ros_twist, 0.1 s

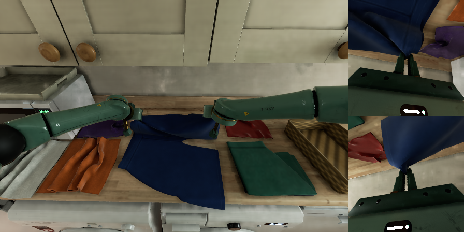R 621 -177 1130, 77 -8 -63, 10 99 0, 8. L 656 189 1068, 63 -7 -77, 11 99 -1, 10. Base. Head 0 40. Camera 111 0 1538, 76 0 -64, 0 -100 0

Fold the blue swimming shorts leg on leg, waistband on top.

right_twist: {linear: {x: 0.000, y: 0.000, z: 0.000}, angular: {x: 0.00, y: 0.00, z: 0.00}}
right_gripper: {position: 0.005}
left_twist: {linear: {x: 0.000, y: 0.000, z: 0.005}, angular: {x: 0.00, y: 0.00, z: 0.00}}
left_gripper: {position: 0.006}
cmd_vel: {linear: {x: 0.000, y: 0.000}, angular: {z: 0.00}}
head: {pan: 0.00, tilt: 0.00}
